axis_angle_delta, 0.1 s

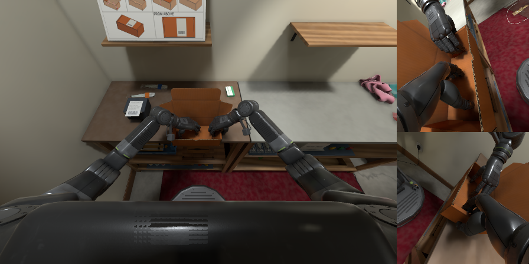R 423 -106 791, 0 0 -100, 0 100 0, 20, tips 15 31 124, 21 66 125, 4 67 125, -12 66 121, -28 63 109. L 429 52 777, 1 -1 -100, -29 96 -1, 77, tips 15 0 125, 21 -88 126, 4 -96 125, -13 -97 122, -28 -97 106. Base. Head 0 58. Camera 65 0 1410, 52 0 -86, 0 -100 0

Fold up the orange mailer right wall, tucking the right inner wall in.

right position: 0.2 0.0 0.6; rotation: 0.30 -0.78 -0.54 0.1; gripper: 0.2; thumb: 0.2 1.9 -0.6; index: -0.1 -1.4 -0.4; middle: 0.0 -0.5 -0.2; ring: 0.0 -0.2 -0.1; little: 0.0 0.0 0.0
left position: -0.5 0.4 -1.8; rotation: 0.75 0.64 -0.16 0.8; gripper: 8.3; thumb: 0.0 0.2 0.0; index: 0.0 -0.6 -0.1; middle: 0.0 0.0 0.0; ring: 0.0 0.0 0.0; little: 0.0 0.0 0.0
base: 0.0 0.0 0.0
